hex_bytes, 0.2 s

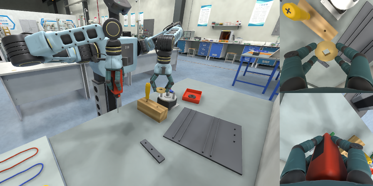R -97 220 509, 1 100 1, 10 -1 100, 16, tips 20 -15 129, 19 17 130, -19 19 131, -19 -17 130. L 115 269 604, 0 100 0, 99 0 -11, 43, tips 19 29 131, 19 -30 131, -19 -30 131, -19 29 131. Base. Camera 476, 1 44 90, 100 -2 0

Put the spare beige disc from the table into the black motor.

800800800800800800FC88008008008008008008008008008008008007FC7FF801800800800C0180080080080080080080080080080080080077986E96B
